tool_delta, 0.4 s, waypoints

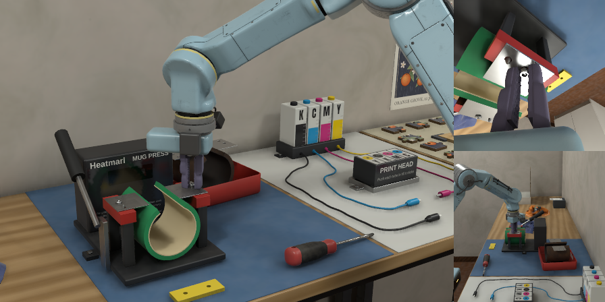R -53 371 981, -1 100 0, 99 1 -16, 10. Camera 497, 0 31 95, 100 0 0

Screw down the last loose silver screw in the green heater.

R497499500499501600490
